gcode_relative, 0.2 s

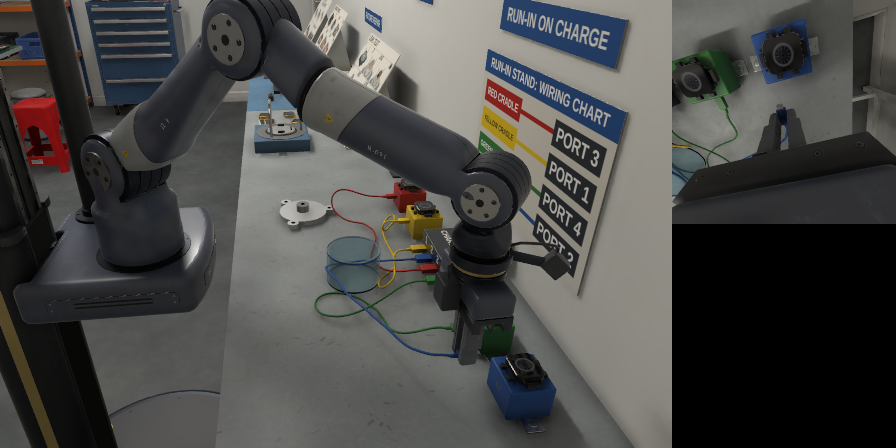R 530 -372 929, 0 2 -100, 4 -100 -2, 12. Base. Camera 305 -851 1379, 11 87 -47, 99 -13 0

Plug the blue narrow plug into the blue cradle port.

G91 G1 X3.6 Y-14.2 Z-15.2 A0.0 B0.3 C-1.5 S0.0
